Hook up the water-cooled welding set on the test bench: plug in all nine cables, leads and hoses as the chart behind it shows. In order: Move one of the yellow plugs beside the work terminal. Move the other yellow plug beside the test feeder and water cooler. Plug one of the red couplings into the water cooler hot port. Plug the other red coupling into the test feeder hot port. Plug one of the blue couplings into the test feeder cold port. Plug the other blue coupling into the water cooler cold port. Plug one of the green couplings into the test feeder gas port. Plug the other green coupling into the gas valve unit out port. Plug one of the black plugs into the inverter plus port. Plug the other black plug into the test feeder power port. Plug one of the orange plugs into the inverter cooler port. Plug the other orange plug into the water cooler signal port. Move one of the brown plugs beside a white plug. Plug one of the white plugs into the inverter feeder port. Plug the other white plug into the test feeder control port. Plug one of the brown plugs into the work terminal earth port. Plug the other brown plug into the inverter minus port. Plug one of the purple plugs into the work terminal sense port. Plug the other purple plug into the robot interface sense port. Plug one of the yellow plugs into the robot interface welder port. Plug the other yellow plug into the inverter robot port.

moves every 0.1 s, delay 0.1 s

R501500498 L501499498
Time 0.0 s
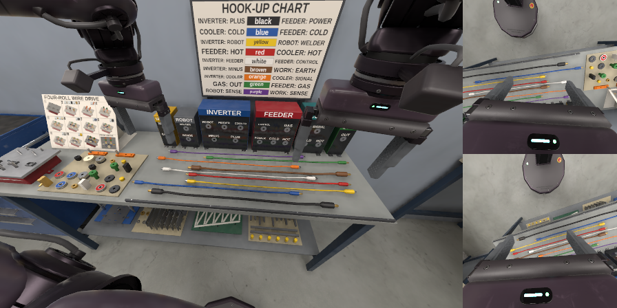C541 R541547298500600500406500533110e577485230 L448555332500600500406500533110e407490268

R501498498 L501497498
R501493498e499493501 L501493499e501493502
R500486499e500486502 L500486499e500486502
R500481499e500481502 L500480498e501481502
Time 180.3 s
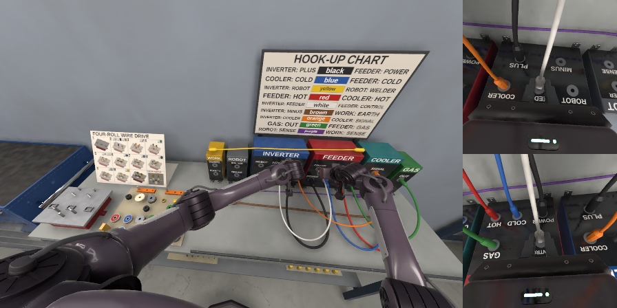C541 R608644378506575566400500510018e586606255 L557644383507575566401500510018e472597306

R499498506 L499498507
R499499507 L499499507
R500499510 L500499509
R500499511 L500499512
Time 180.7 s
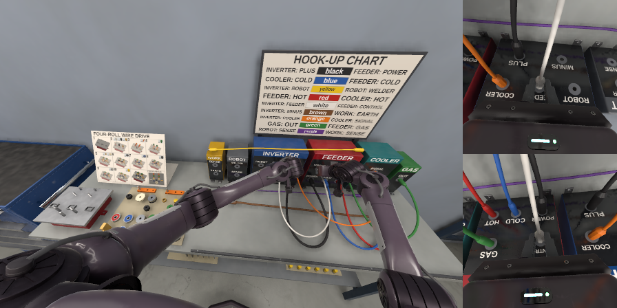C541 R609644381506575566400500510018e586604259 L558644387506575566401499510018e474596308

R500499512 L500499512
R501499514 L501500514
R501499513 L501500513
L500499510
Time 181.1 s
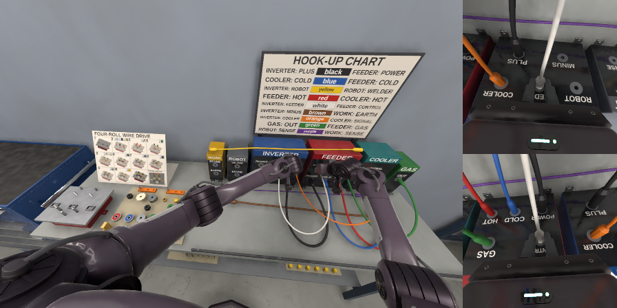C540 R609644385506576565400500510018e586601265 L559644390506576565401499510018e478593310

hold
R500498510
R500499508 L500499508
R500499506 L500499506
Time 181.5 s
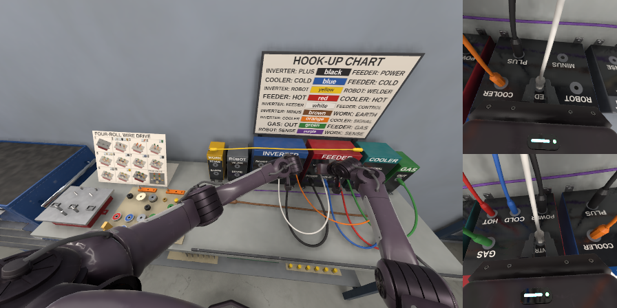C540 R609644385506576565400500510018e586601265 L558644390506576565401499511018e477594310

R500499504 L499499504
R499499503 L499499502
R499498503
hold
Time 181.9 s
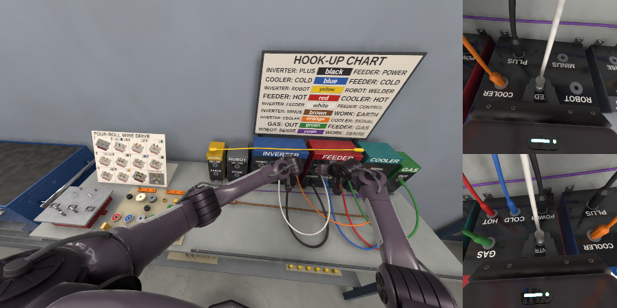C541 R609644383506575565400500510018e586602262 L558644388506575565401499511018e476595308

hold
R499498502 L499499501
R499499501502500500513 L499499500501500499513
hold
hold
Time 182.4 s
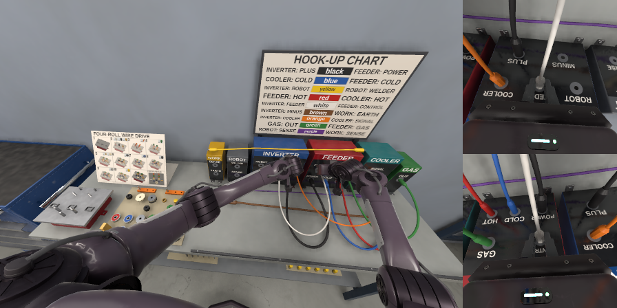C541 R609644382506575566400500510018e586603260 L558644388507575566401500511018e475595307

R498499499500500500500
R498496496 L497497497
R498487488 L496487488500500500500
R496476479 L496476479
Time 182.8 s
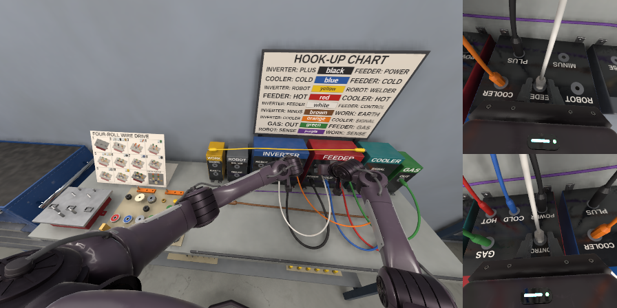C541 R608643382506575566401500510031e585603258 L558644387507575566401500511031e474596306

R496466472 L495467473
R497462468501501500505 L492462469501499500505
R500465467502504500500 L482464468500496499500
R501471467502507499500 L470471471499493498500
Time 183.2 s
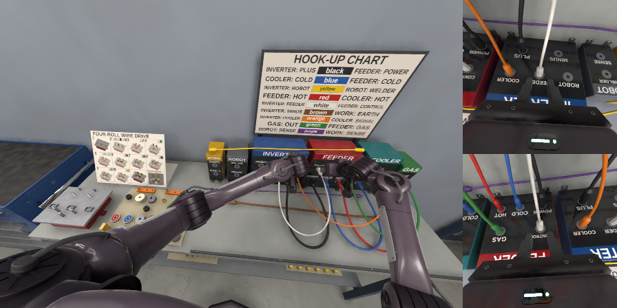C541 R608630371507574567401500511031e586608252 L556630376507574566401500510031e468600307

R496480470503510499500 L458481477499490498500
R489489474503512499500 L450489483500489498500
R485496481501512499500 L446496489500488499500
R484500486500512500500 L443501494500487500500
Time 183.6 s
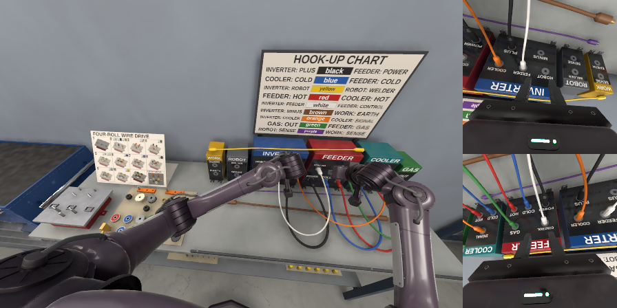C541 R606621358518571568403500525036e583615243 L539621366501575567400504498036e455606305

R483502488500512500500 L443504497500488500500
R481503489500512500500 L444505498500488500500e467507491
R479503488500512500500 L444505497500488501500
R478504488501512500500 L444505497500488501500
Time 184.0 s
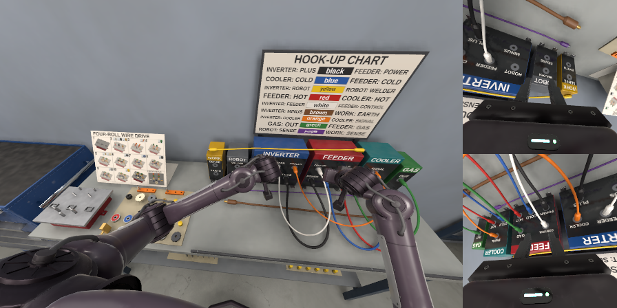C541 R599622353531571564410501543036e584617237 L515622364490575566402504480036e439610302

R478504488501511500500 L444505497500488500500
R479504488500511501500 L444504497501488500500
R479504488500511501500 L444504497501488500500
R479504488500512500500 L445505497500488500500
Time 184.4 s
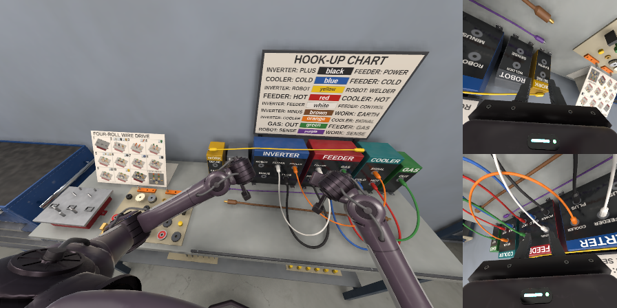C541 R590624348541571558419500558036e590615234 L491624364478574563407505463036e422611297

R478504488500512500500 L446505496500488500500
R479504488500511500500 L447504496500488501500
R482503489500509500500 L453503496500490501500
R486502491500508500500 L462502496501492500500
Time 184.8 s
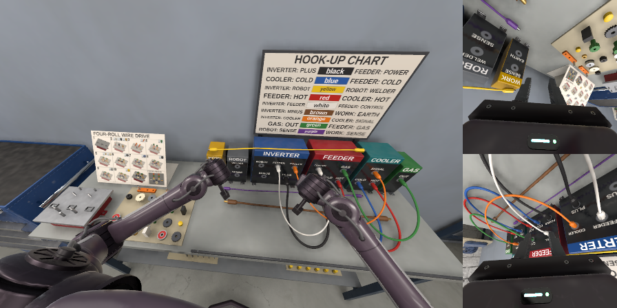C541 R580627342552570549432500573036e594610240 L464627363466574558417505445036e406608286

R492501494 L479501497
R498500497500501501500
R501500499 L501499499
hold
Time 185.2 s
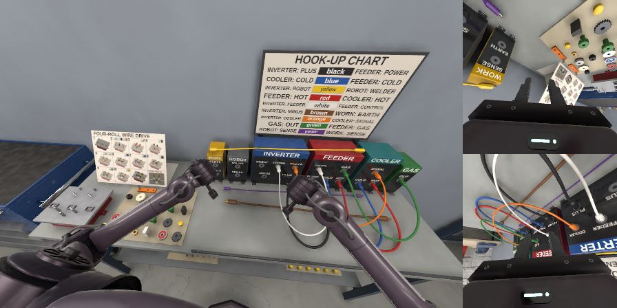C541 R577627341554570546436499577036e594610241 L456627362463574557420506441036e403608284

hold
hold
R500499498 L500499498
R501499497 L501499497
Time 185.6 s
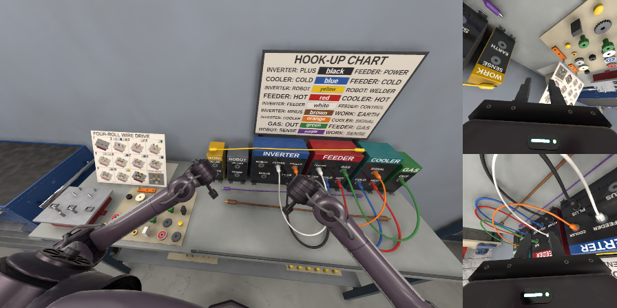C541 R576627341554571546436499577036e594610241 L456627362463574556420505441036e402608284

L502499497
hold
hold
hold
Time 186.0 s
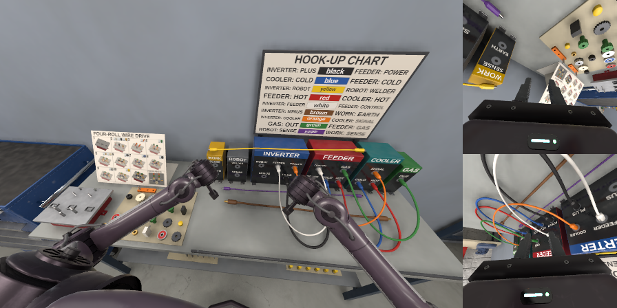C541 R577627340554571546436499577036e594610241 L457627362463574556420505441036e402607284

B500498501
B501490506
B501476514
R504500498 B502462522
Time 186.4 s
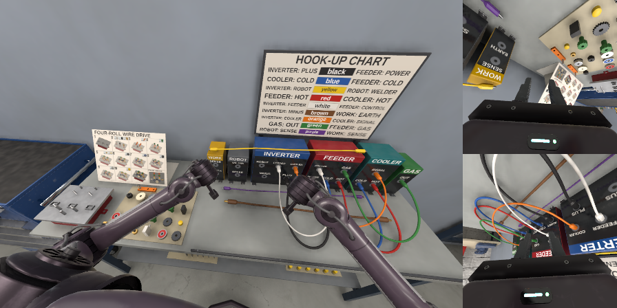C541 R578627340554570546436499577036e596610240 L458628362463574556420505441036e405607283

B503452527
B504448529
B504450528
B503457525
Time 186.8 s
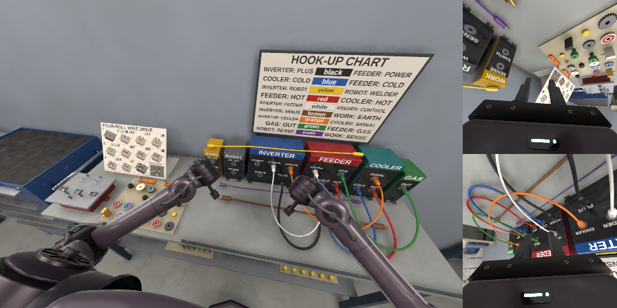C541 R577627341554571546436499577036e591610241 L457627362463574557420505441036e400607287

B502468519
B501482511
hold
hold
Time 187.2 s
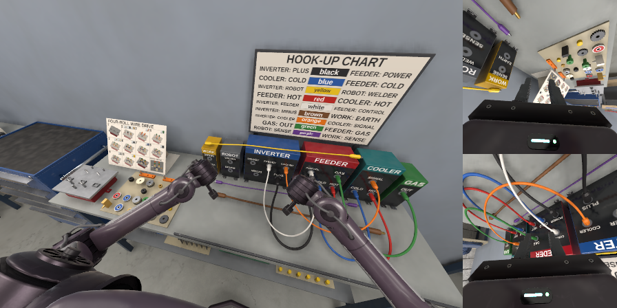C541 R576627341554571546436499577036e592610242 L456627362463574557420505441036e400608284

hold
hold
hold
hold
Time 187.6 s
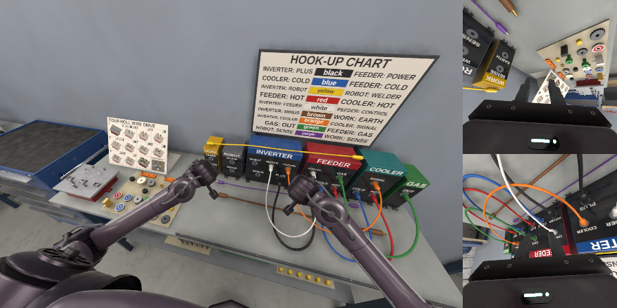C541 R577627340554571546436499577036e595610241 L457627362463574556420505441036e403607284

hold
hold
hold
hold
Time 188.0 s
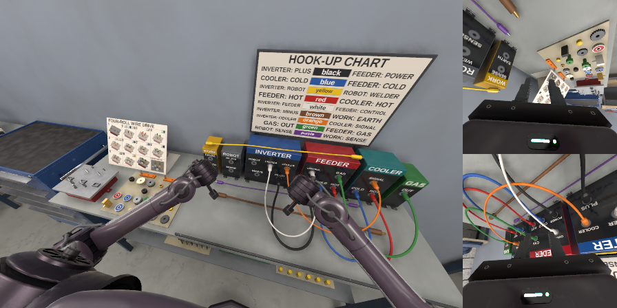C541 R577627340554571546436499577036e594610241 L457627362463574556420505441036e402607284

R509499494500502501500 L515502503502497497500
R519500489499504501500 L531504508503494494500
R526501486499506501500 L543505512504493492500
R528500484499507502500 L550508514505491491500
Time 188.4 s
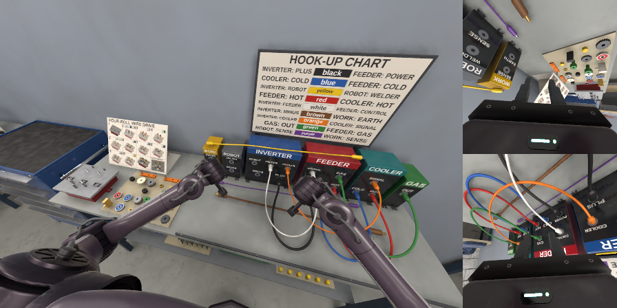C541 R582627338555572543439499580036e595611238 L466629365464574556424512436036e407608289

R526500484499507502500 L549514514505490491500
R521500486499506501500 L542520512504489492500
R513499490499504501500 L528532506499487498500
R507499494 L515544501495486503500
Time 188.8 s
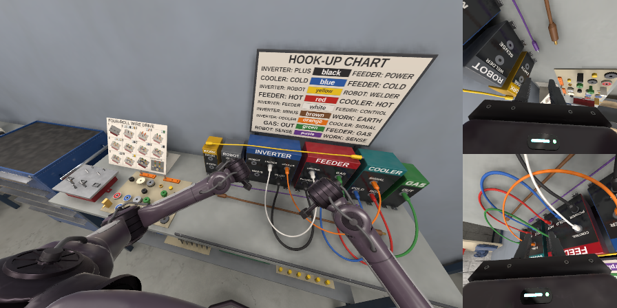C541 R592628331557574536447499585036e594612232 L485637371463575554438523425036e423608300

R503499497 L508550499493486505500
R500499498 L505550498493486505500
R499499498 L504544497494487504500
R499499498 L503535497495490503500
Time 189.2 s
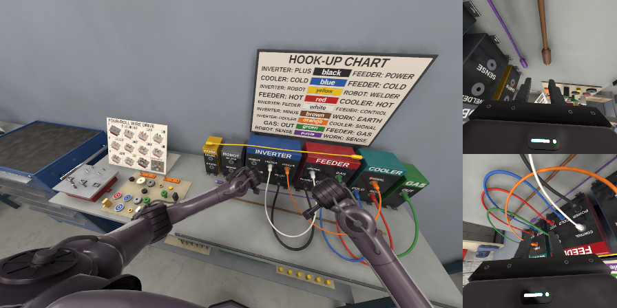C541 R593628330557574536448499585036e594613230 L489659370446576536455510411036e440610303

L502519498497495501500
hold
hold
L497499499500500500500
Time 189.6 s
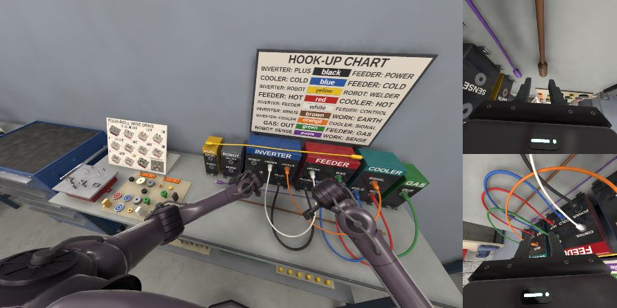C541 R593627330557574536448499585036e594613230 L490666370442576530461506408036e448610302

hold
L499500499500499500495
L496505500499496501500
L493510501497493503500
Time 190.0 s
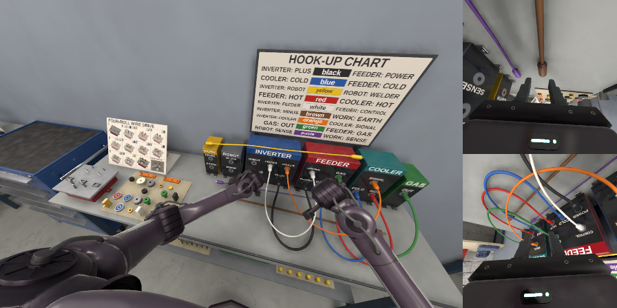C541 R593627330557574536448499585036e594613230 L490667370442576528463506407036e449610302

L491511501497492503500
L492512501498492503500
L492515500499495502500
L493517500
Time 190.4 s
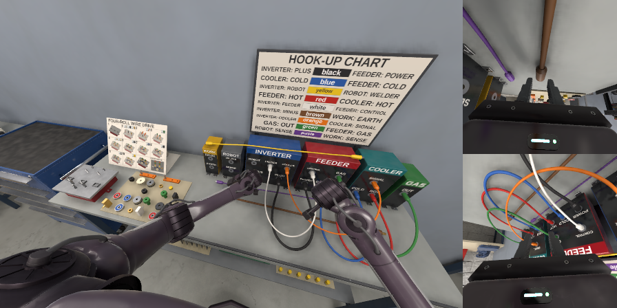C541 R593627330557574536448499585036e594613230 L486673371435574518474500403031e456608303

L495515500500500499500
L498510499
L499505498
hold
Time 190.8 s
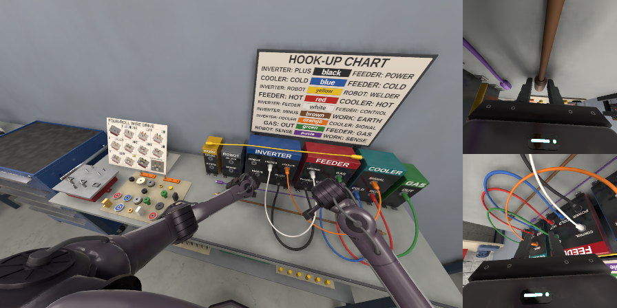C541 R593627330557574536448499585036e594613230 L485679371435574517474500403031e459608302

hold
L499499499500500500469
hold
hold
hold
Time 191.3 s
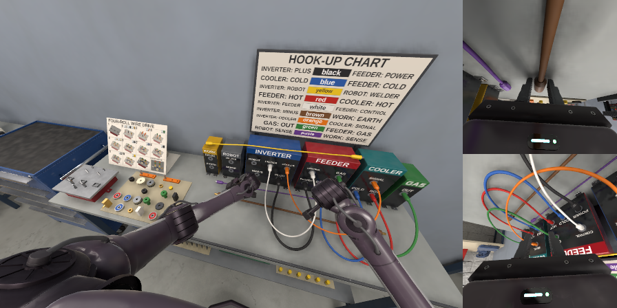C541 R593627330557574536448499585036e594613230 L485679371435574517474500403031e459608302

hold
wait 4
L498498499
L498498500
hold
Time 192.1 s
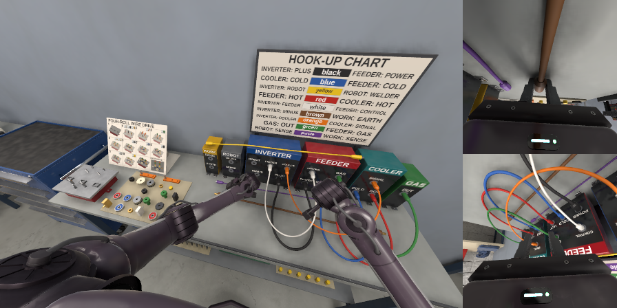C541 R593627330557574536448499585036e594613230 L485679371435574517474500403023e459608302

hold
hold
L494485499504503499500
R499499500500499500500 L489469499508506497500
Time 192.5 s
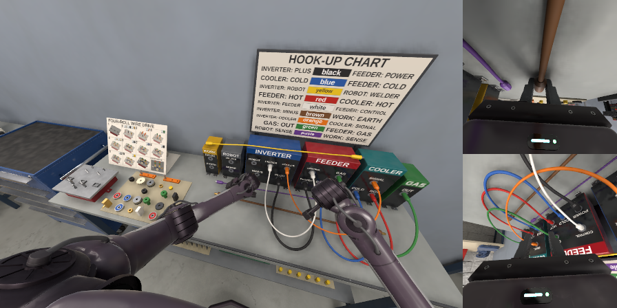C541 R593628330557574536448499585036e594613230 L484678372436574518474501404023e459608302

R497498500500498501500 L485459497511507496500
R496498501501498501500 L483454497512508496500
R493499503502499501500 L479452499513508498500
R489499505502501502500 L476452502513508500500
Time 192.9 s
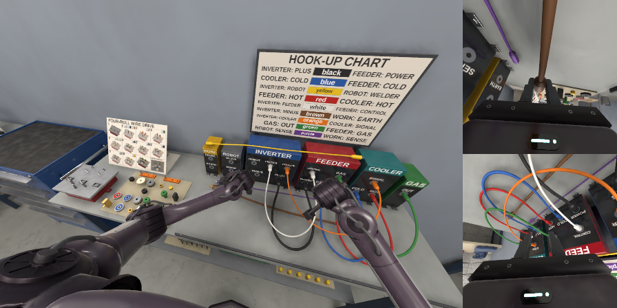C541 R593627331555575537446498584036e594613230 L479660371444573538463519409023e436610302

R483499507502503503500 L472453506512506502500
R477500509503505503500 L467455509512504505500e462476505
R475500510504506504500 L465456510513504506500
R473499510504506505500 L466456510513504506500
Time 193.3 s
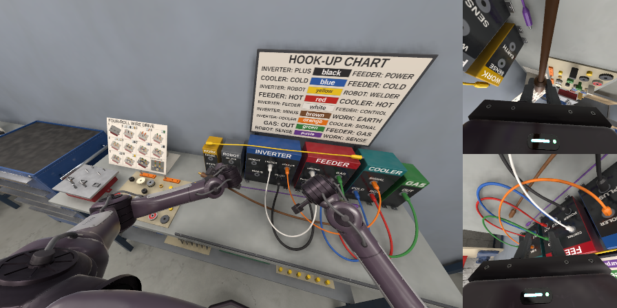C541 R584627335554575538451492587036e592613235 L465639375445561557453534418023e416600305

R473499509504506505500 L466456509512504506500
R473499509504506504500 L466456509512504506500
R473499510504506504500 L467456509513504506500
R474500510504506504500 L468456508513504506500
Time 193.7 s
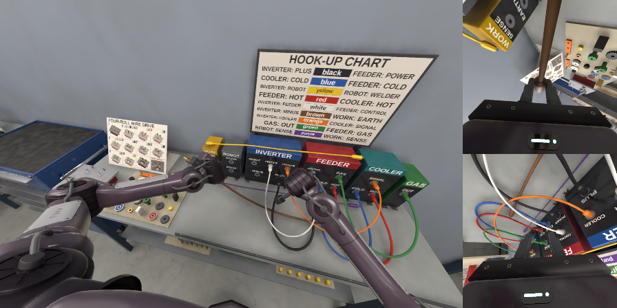C541 R572627340552577537461483590036e589612244 L451620379445543571444544430023e401585305

R478500508503505504500 L472461507511503505500
R482499506503504504500 L477468505508503504500
R490499503 L487481502505502503500
R498499500501501501500 L496493500502500501500
